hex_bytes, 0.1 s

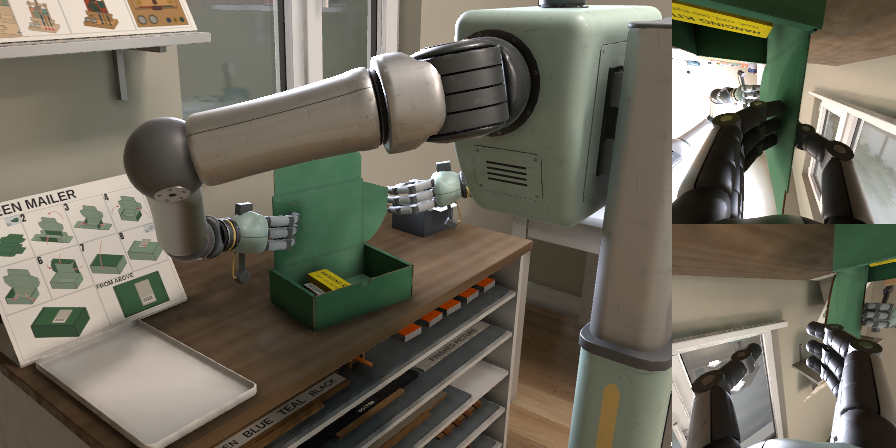R 128 440 1426, -98 18 11, -12 0 -99, 52, tips 0 -36 145, 23 34 146, 0 34 147, -23 34 146. L -103 444 1233, 62 18 76, -78 1 63, 4, tips 0 10 144, 23 -8 144, 0 -11 146, -23 -13 145. Base. Camera 1382, 0 34 94, 100 1 0

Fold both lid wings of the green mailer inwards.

8008267FF82B801807940800800800800800800800800800800800800800800800800800800FFF800800800800800800800800800800800800800800800
